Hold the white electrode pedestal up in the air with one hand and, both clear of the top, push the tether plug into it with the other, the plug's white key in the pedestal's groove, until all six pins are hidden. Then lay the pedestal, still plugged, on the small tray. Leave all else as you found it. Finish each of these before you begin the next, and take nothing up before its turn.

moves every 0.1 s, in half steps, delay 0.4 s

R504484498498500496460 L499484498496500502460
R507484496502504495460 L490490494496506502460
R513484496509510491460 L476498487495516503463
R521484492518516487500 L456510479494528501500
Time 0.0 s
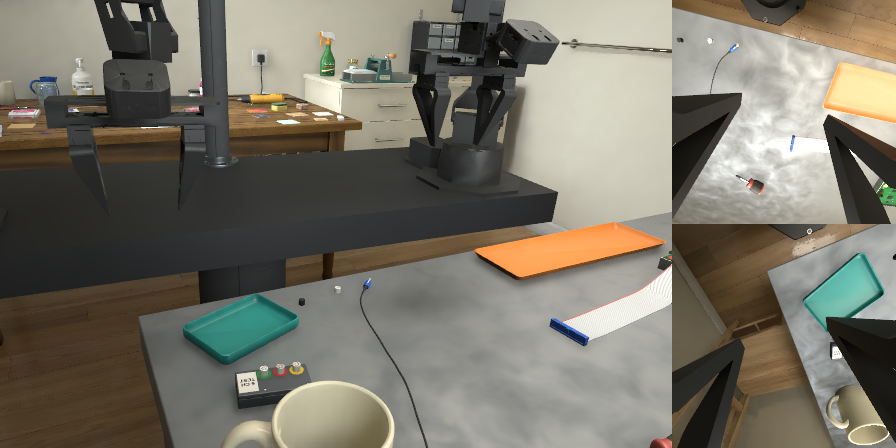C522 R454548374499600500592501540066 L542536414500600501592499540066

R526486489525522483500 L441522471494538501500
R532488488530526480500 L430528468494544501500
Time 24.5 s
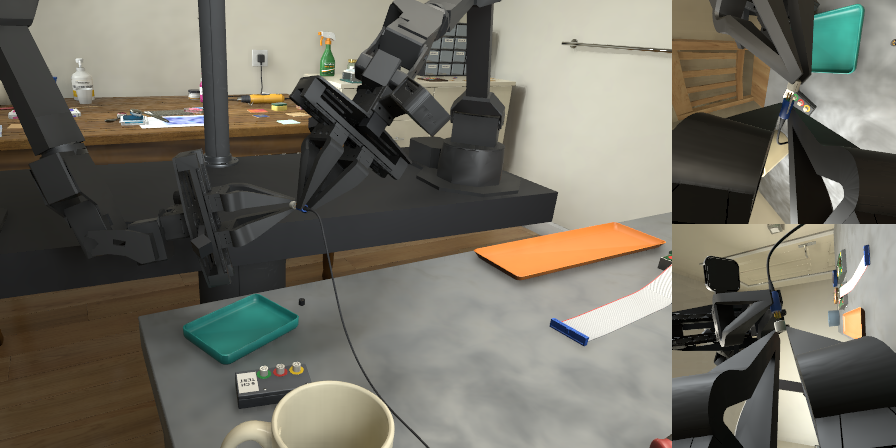C522 R491547382597476502524596489007 L494548378454577456573561530007

hold
L476476514497506504500
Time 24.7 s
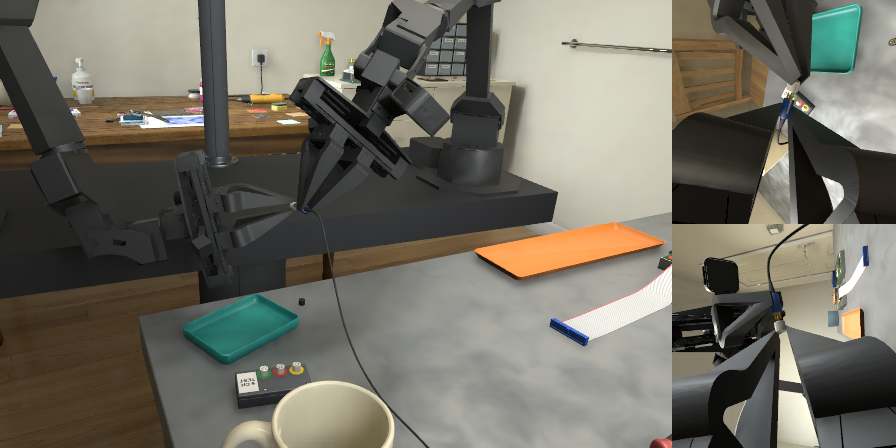C522 R491547382597477502523597489007 L494548378455578456574560531007

L478476513
hold
hold
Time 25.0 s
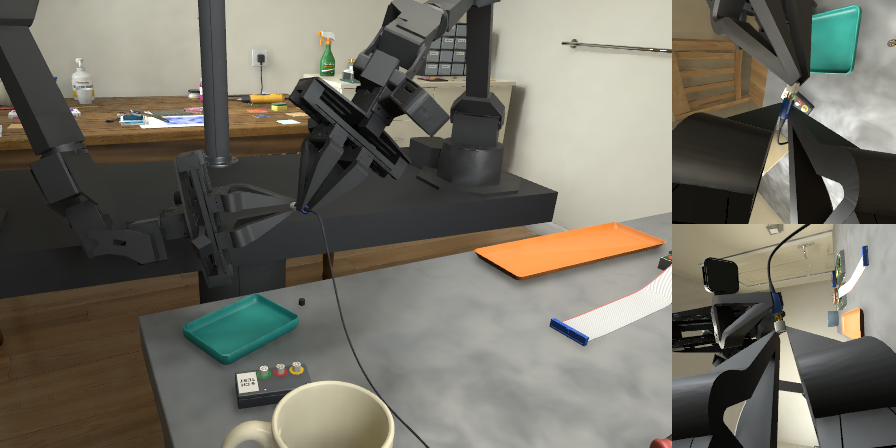C522 R491547382597477502523597489007 L494548378455578456574560531007

R500458478 L478476513497502504500
R500456478499508489500
R500454473 L474478515499502503500
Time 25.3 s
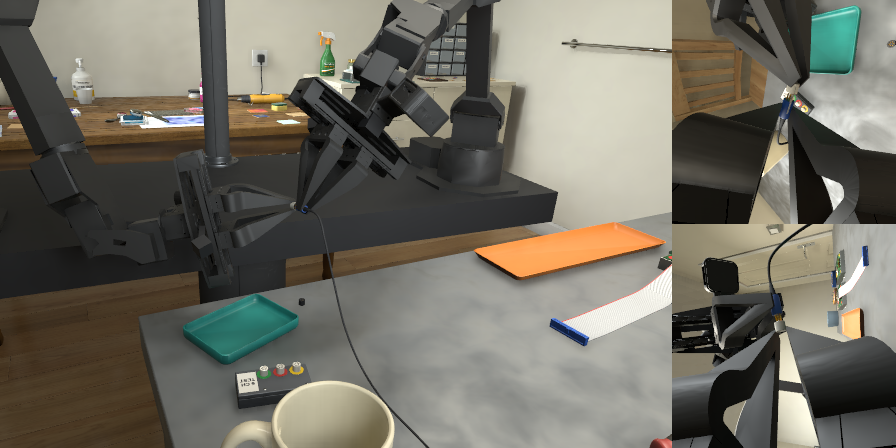C522 R491547382597477502523597489007 L494548378455578456574560531007

R501452470499510489500 L470480520
R498448465499512489500 L463482525
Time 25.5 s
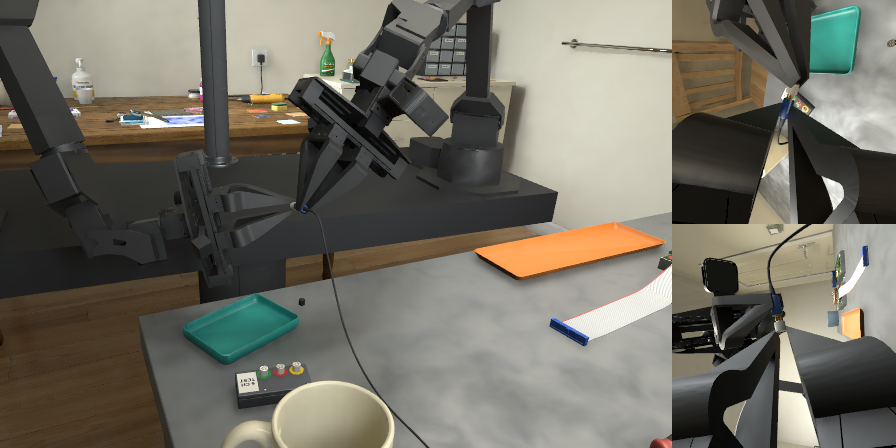C522 R491547382597477502523597489007 L494548378455578456574560530007

R498444461500514487500 L460484527499506503500
R497444459 L458486528
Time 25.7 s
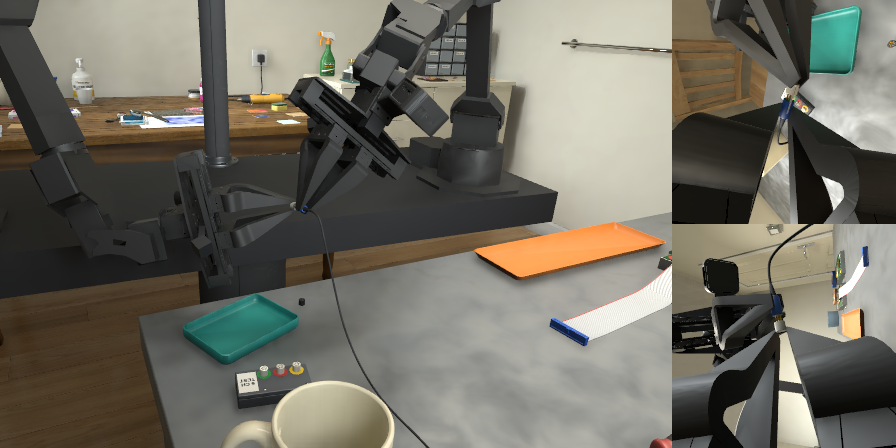C522 R491547382597477502523597489007 L494548378455578456574560531007

hold
R497448468498510487500 L462482523
